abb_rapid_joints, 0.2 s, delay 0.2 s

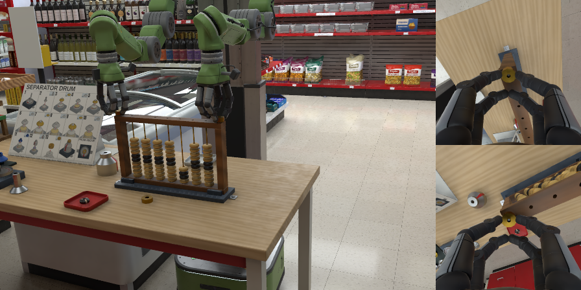R joints -6 33 19 64 112 157 56, 618 -145 1048, 0 0 -100, 48 88 0, 20, tips 19 -17 146, 18 19 147, -18 6 143, -18 -6 143. L joints -1 21 64 17 136 126 -66, 622 188 1048, 0 0 -100, 93 -38 0, 20, tips 18 18 146, 18 -18 146, -18 -6 142, -18 7 142. Torso joints 828. Base. Camera 1823 639 1372, -89 -33 -31, -33 94 -5
T_ROB_R: MoveAbsJ [-5.6,33.4,18.6,64.2,111.7,157.5,56.0], vmax, fine, tool0;
T_ROB_R: g_MoveTo 19.9;
T_ROB_R: Set_thumb [18.5,-16.5,146.4];
T_ROB_R: Set_index [18.4,19.4,146.8];
T_ROB_R: Set_middle [-18.4,6.4,142.7];
T_ROB_R: Set_ring [-18.4,-6.4,142.7];
T_ROB_L: MoveAbsJ [-1.0,20.9,63.8,16.5,135.5,126.0,-65.5], vmax, fine, tool0;
T_ROB_L: g_MoveTo 20.0;
T_ROB_L: Set_thumb [18.2,18.0,145.9];
T_ROB_L: Set_index [18.4,-18.0,145.7];
T_ROB_L: Set_middle [-18.4,-6.3,141.8];
T_ROB_L: Set_ring [-18.4,7.5,142.2];
Set_torso [828.1];
Set_base [0.0,0.0,0.0];

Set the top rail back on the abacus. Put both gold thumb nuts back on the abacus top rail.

T_ROB_R: MoveAbsJ [-4.9,29.6,19.6,68.8,106.5,163.1,106.2], vmax, fine, tool0;
T_ROB_R: g_MoveTo 5.0;
T_ROB_R: Set_thumb [18.9,-5.9,142.5];
T_ROB_R: Set_index [18.4,5.0,142.2];
T_ROB_R: Set_middle [-18.4,2.6,141.2];
T_ROB_R: Set_ring [-18.4,-2.6,141.2];
T_ROB_L: MoveAbsJ [0.2,17.2,67.0,17.1,135.4,126.2,-123.4], vmax, fine, tool0;
T_ROB_L: g_MoveTo 5.2;
T_ROB_L: Set_thumb [18.1,8.7,142.3];
T_ROB_L: Set_index [18.4,-3.4,140.1];
T_ROB_L: Set_middle [-18.4,-4.4,141.0];
T_ROB_L: Set_ring [-18.4,5.9,141.7];
Set_torso [832.0];
Set_base [0.1,0.0,0.0];
